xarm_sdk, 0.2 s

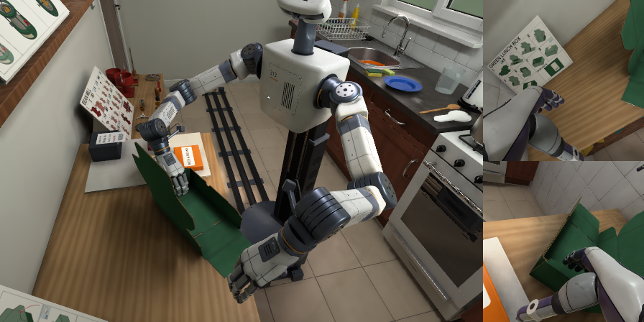R 547 -93 889, 1 -7 -100, -6 100 -7, 96, tips 55 -14 117, 21 99 125, 4 98 125, -13 100 122, -27 98 105. L 636 443 1080, -8 4 -100, -89 44 9, 91, tips 15 6 125, 21 -100 126, 4 -100 125, -12 -101 122, -28 -99 105. Base. Camera 886 635 1654, -52 -57 -64, -77 64 5
right.set_servo_cartesian([547.4, -93.4, 889.4, -176.2, 0.1, -176.5])
right.set_gripper_position(850)
right.move_thumb(55.1, -13.8, 116.8)
right.move_index(20.8, 99.4, 125.4)
right.move_middle(4.3, 98.2, 125.4)
right.move_ring(-12.5, 99.6, 121.8)
right.move_little(-27.0, 98.3, 105.1)
left.set_servo_cartesian([636.3, 442.8, 1080.2, 175.0, 0.3, -116.4])
left.set_gripper_position(805)
left.move_thumb(15.2, 6.2, 124.8)
left.move_index(20.8, -99.6, 125.6)
left.move_middle(4.2, -99.8, 125.3)
left.move_ring(-12.5, -100.6, 121.6)
left.move_little(-27.8, -99.0, 105.2)
base.move(0.0, 0.0, 0.0)

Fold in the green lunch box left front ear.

right.set_servo_cartesian([547.4, -93.5, 889.3, -176.4, 0.1, -176.5])
right.move_thumb(68.9, -12.2, 111.3)
right.move_index(20.9, 99.4, 125.3)
right.move_middle(4.4, 100.3, 124.9)
right.move_ring(-12.7, 100.2, 121.7)
right.move_little(-27.9, 102.0, 103.7)
left.set_servo_cartesian([635.4, 441.7, 1079.6, 175.0, 0.3, -116.4])
left.move_thumb(15.2, 6.3, 124.8)
left.move_index(20.9, -99.9, 125.8)
left.move_middle(4.2, -100.0, 125.3)
left.move_ring(-12.4, -101.1, 121.5)
left.move_little(-27.9, -100.0, 105.0)
base.move(0.0, 0.1, 0.0)
